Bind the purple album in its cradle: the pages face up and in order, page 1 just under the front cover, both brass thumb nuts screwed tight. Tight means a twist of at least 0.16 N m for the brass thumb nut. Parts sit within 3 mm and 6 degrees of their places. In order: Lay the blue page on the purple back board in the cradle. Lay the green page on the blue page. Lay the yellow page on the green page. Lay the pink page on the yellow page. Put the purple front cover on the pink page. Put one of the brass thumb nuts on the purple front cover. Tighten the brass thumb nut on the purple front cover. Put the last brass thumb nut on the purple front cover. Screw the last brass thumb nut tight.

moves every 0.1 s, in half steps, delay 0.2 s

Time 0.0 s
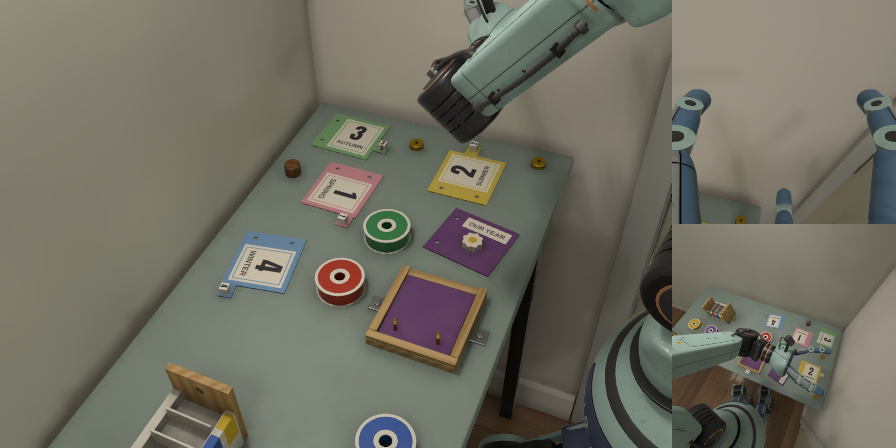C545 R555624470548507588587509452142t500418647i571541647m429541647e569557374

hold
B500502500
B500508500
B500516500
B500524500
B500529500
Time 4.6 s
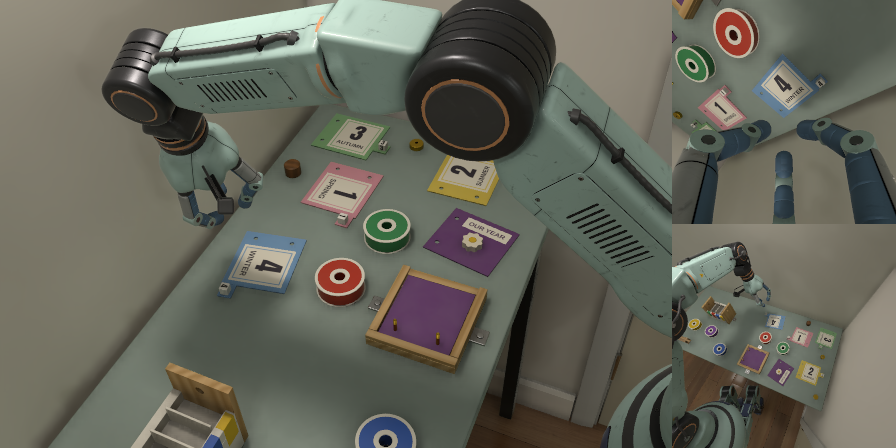C545 R447662424507598519401504516030t500477647i520511647m480512647e520586374

R462560493478512510500
R479558495488504502500
R491546500495500498500
R498526501
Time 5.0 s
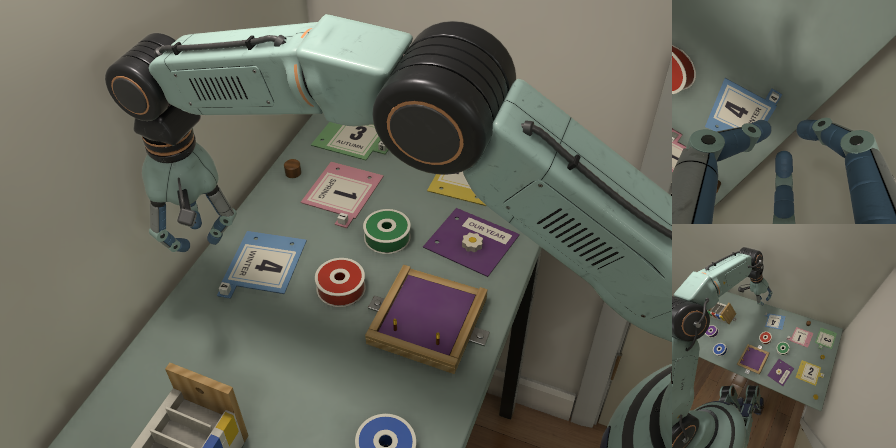C545 R439675423499600501404499528030t500477647i520511647m480512647e514595381

hold
hold
hold
R518508499
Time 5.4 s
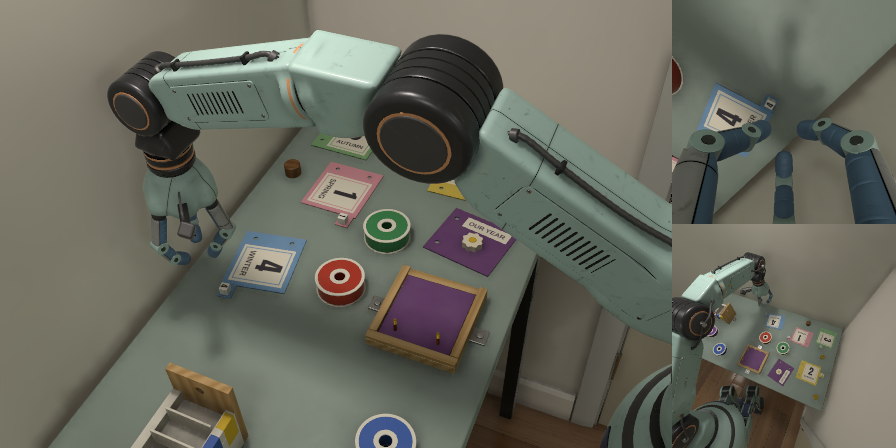C545 R438678423500600500404500528030t500477647i520511647m480512647e513597381

R532518501499502498500
R528540501
R514564501
R504570500
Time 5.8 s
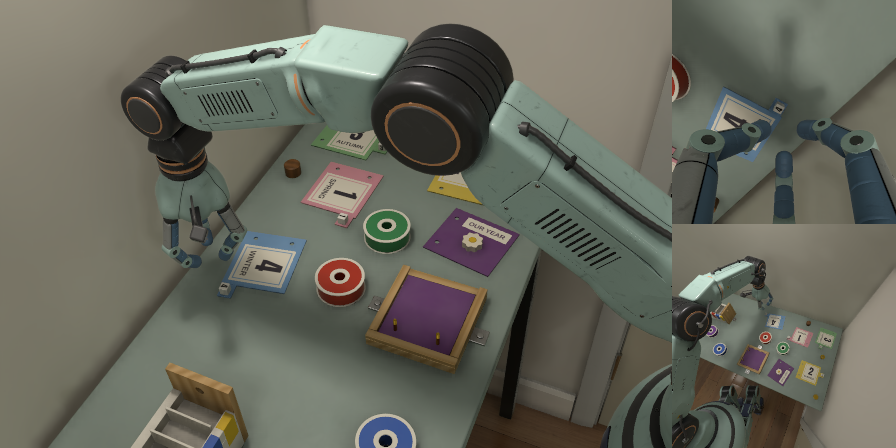C545 R443682423500600500404500529030t500477647i520511647m480512647e515594381

R500560500
R500546500
R500534500
R500520500
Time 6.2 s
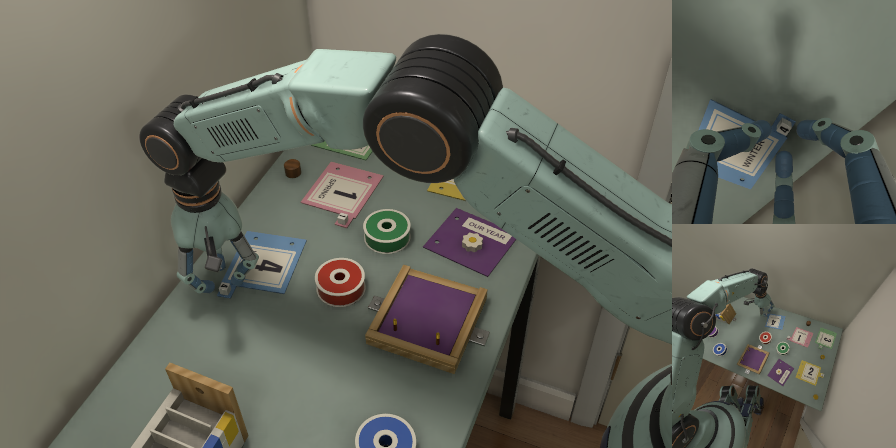C545 R444696423501600500404501528030t500477647i520511647m480512647e513599382

R500512500
hold
R500502500
hold
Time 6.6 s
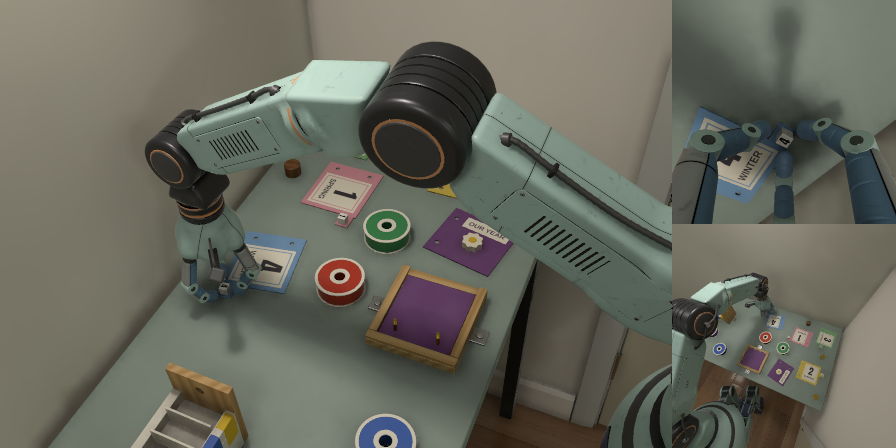C545 R444699423501600500404501528030t500477647i520511647m480512647e512600383

hold
Rt500505500i496497500m504497500
hold
Rt500505500i496497500m504497500
Rt500505500i495498500m505498500
Rt500505500i495498500m505498500
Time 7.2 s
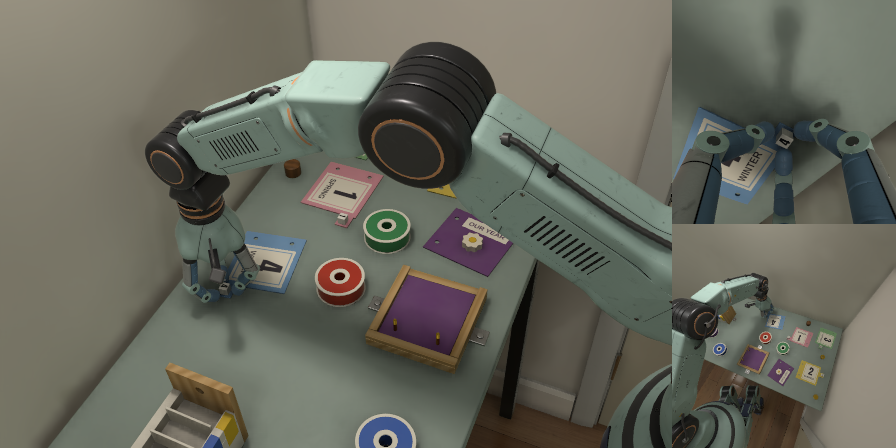C545 R444699423500600500404501528021t500482647i516509647m484509647e512600383

Rt500505500i495498500m505498500
Rt500505500i498499500m503499500
Rt500502499i497498498m503498498
Rt500506497i491495495m509495495
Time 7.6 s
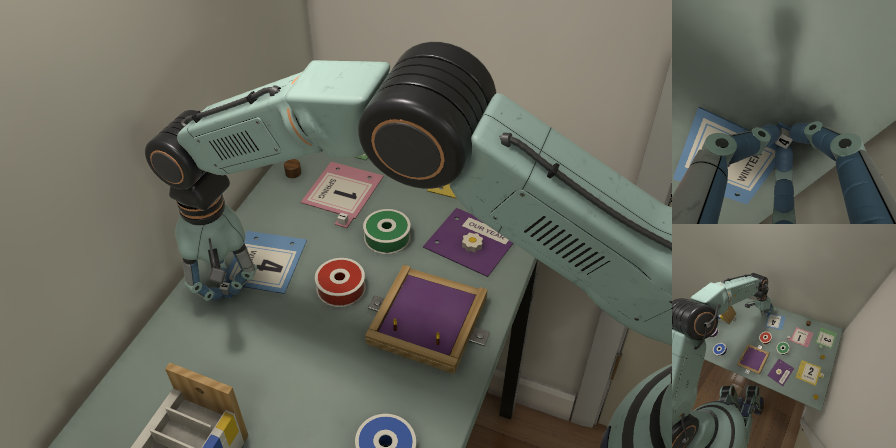C545 R444699423500600500404501528013t500487647i513508647m487508648e512600383

Rt500510494i485491491m515491491
R500494500t500511494i484491491m516491491
R500482500
R504464500500502500500
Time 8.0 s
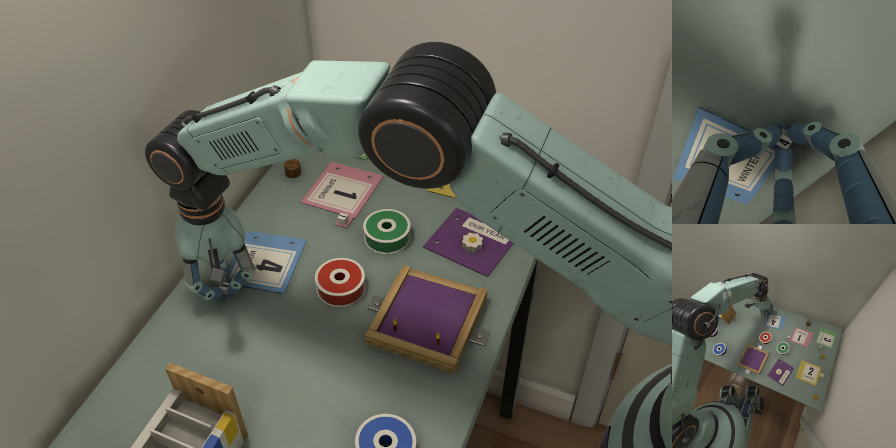C545 R444698423501600500404501528010t500488646i512506646m488506646e512600383

R509446500500504500500i485493491
R524434498500520500500m516494491
R542432498500544500500t500506497i483495491
R554444495499560498500t500504498i483496491m517496491
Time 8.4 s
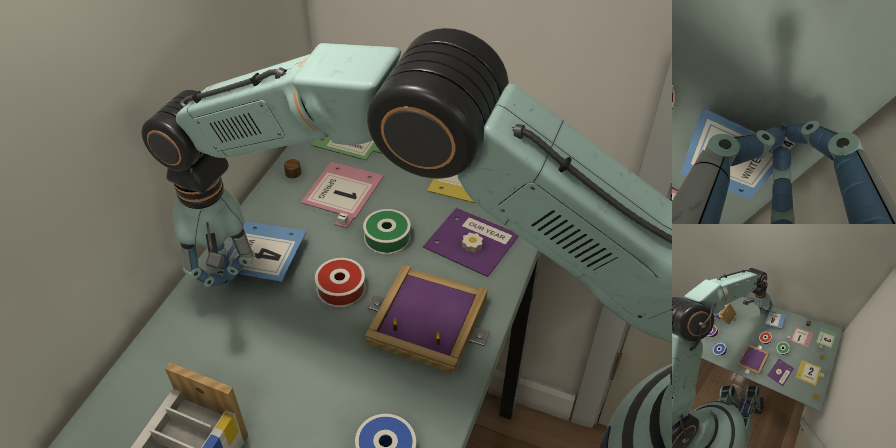C545 R446688422500600500406500535005t500493644i512504646m488504646e516593381

R561462494499566498500i484497492
R562482496499566498500t500502499i483497491
R560492497498566501500m518497491
R560496497498566501500i482498491
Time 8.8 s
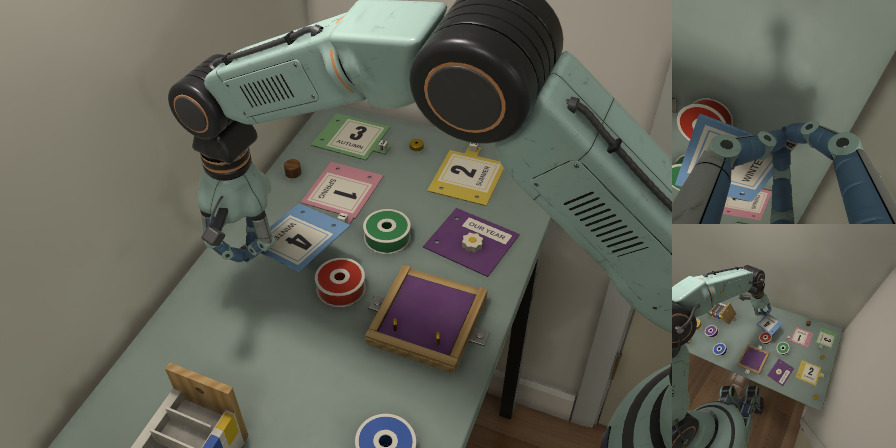C545 R459679421500600500433500574004t500494643i512504646m488504646e526582377

R560498497499566498500t500501499i483498492m518498491
R562500496499568498500
R562500496499568498500t500501500
R560500497497566499500i482498491
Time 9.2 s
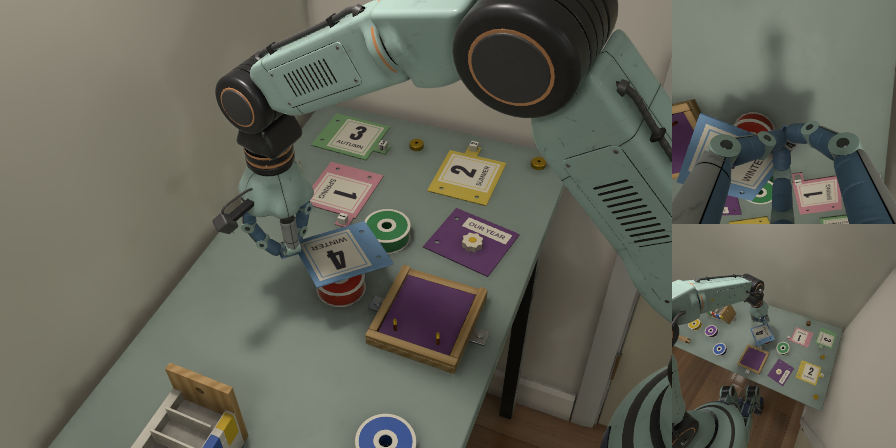C545 R471678420500600499471501596005t500494643i512504646m488504646e532576375

R560500497498566501500t500501500i482499491
R562500496499568498500t500500499
R562500496499568498500t500499500m518498491
R560500497499566498500
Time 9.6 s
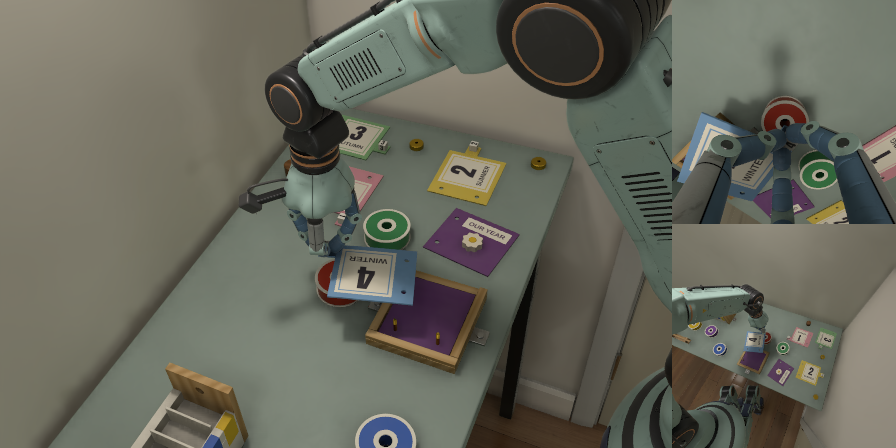C545 R486678419499600499528501596005t500494643i511505646m488504646e541569371

R560500497497566499500t500505498i485494492m515494492
R560500497497566499500t500505497
R562500496499566498500
R562498496499568498500
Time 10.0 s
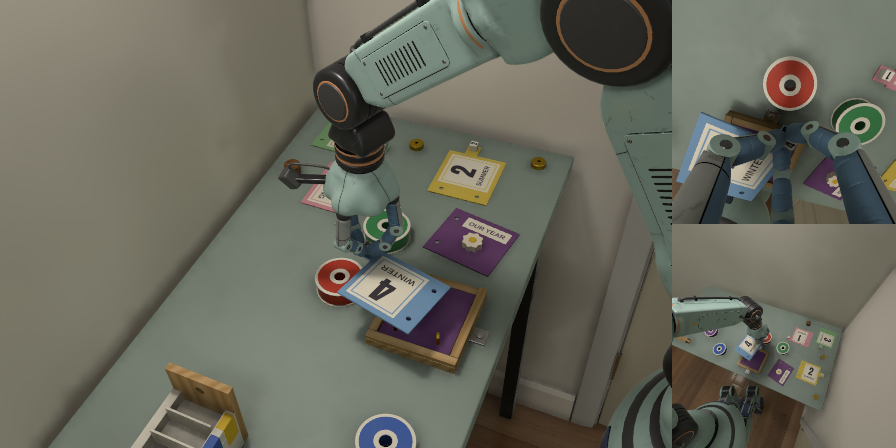C545 R499678418498600498571502570004t500494643i512503646m488503646e548564368

R560500497497568499500t500504498
R560502497497566499500
R560502497499566498500i485496492
R562502496499566498500m516496492
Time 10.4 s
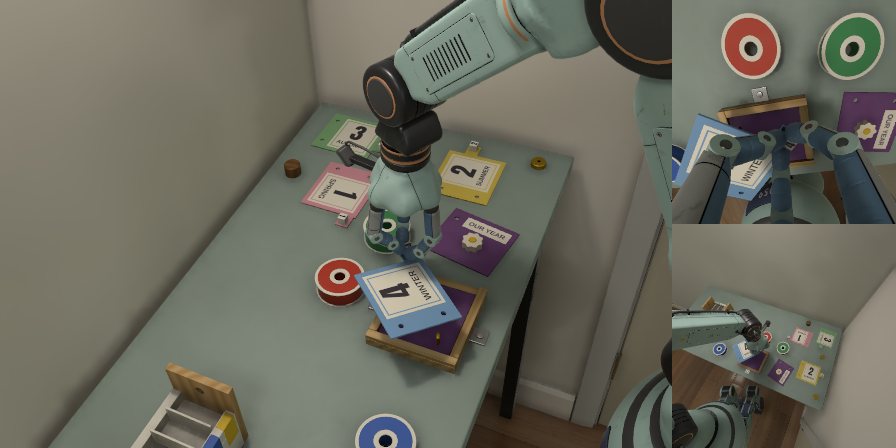C545 R511678417498600498595503532004t500494643i512503646m488503646e553562365

R562506496496566497500
R555512497497562499500
R549516498499554498500
R538522498499542498500
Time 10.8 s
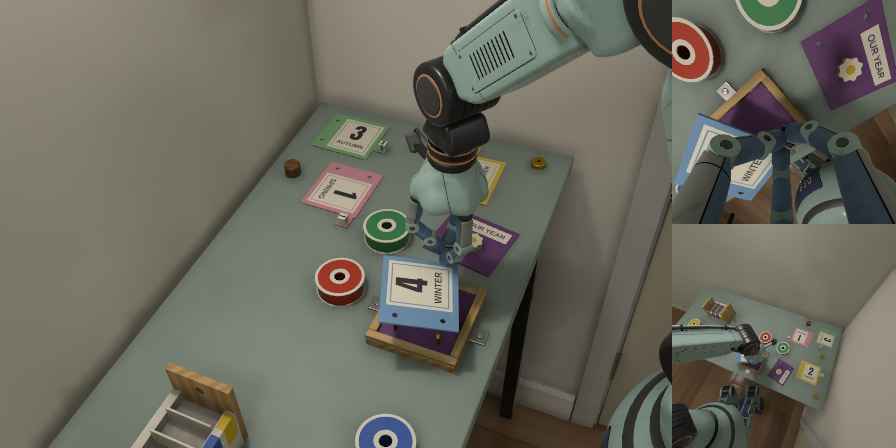C545 R525680416497600498597502477004t500494643i512503646m488503646e560559361

R524530498499526498500i484496492
R513526499499512498500
hold
R500502500500502500500i484497492
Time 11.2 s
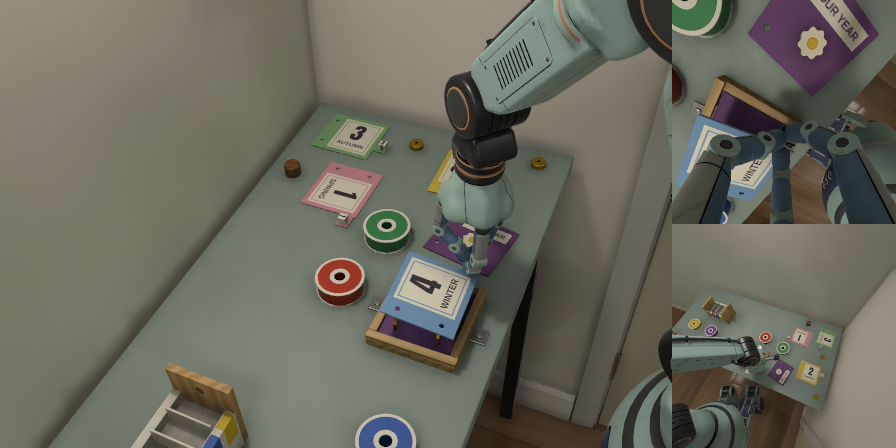C545 R531685415498600498590501456004t500494643i512503646m488503646e559560362

hold
hold
R496504502497500495500
R493506504492500490500
